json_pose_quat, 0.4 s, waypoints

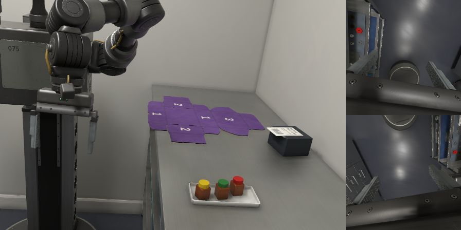R 452 -57 422, 0 0 -100, 0 100 0, 110. L 623 186 187, 18 -4 -98, -6 -100 3, 110. Base. Camera 1338 320 543, -93 14 -35, 10 99 11
{"right": {"position": [0.452, -0.057, 0.422], "rotation": [0.001, 0.000, 1.000, 0.001], "gripper": 0.110}, "left": {"position": [0.623, 0.186, 0.187], "rotation": [0.017, 0.995, -0.028, 0.091], "gripper": 0.110}, "base": [0.000, 0.000, 0.000]}

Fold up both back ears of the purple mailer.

{"right": {"position": [0.453, -0.057, 0.421], "rotation": [0.000, 0.000, 1.000, 0.001]}, "left": {"position": [0.624, 0.187, 0.186], "rotation": [0.017, 0.996, -0.028, 0.088]}, "base": [0.001, 0.000, 0.065]}
